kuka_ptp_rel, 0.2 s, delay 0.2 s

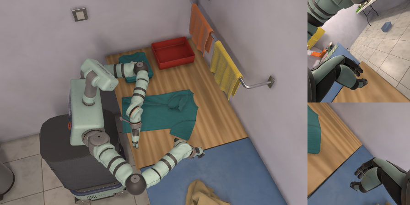R joints 99 90 -82 102 -117 59 -156, 617 -343 877, 0 0 -100, 100 7 0, 19, tips 12 23 104, 18 55 106, 3 55 105. L joints 116 19 -76 109 98 -59 39, 310 -193 876, 0 0 -100, 11 99 0, 17, tips 13 -24 105, 18 -55 106, 4 -54 105. Torso joints 119. Base. Camera 263 -894 2265, 12 56 -82, 98 -22 0

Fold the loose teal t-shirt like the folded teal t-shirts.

R: PTP_REL {A1 0.01, A2 0.01, A3 0.00, A4 0.04, A5 -0.04, A6 0.02, A7 0.05}
R: GRIP(19.5)
L: PTP_REL {A1 0.00, A2 0.03, A3 0.00, A4 0.06, A5 -0.02, A6 0.00, A7 0.03}
L: GRIP(17.3)
SET_base({forward -8.3, left 35.5, turn_left 1.46})
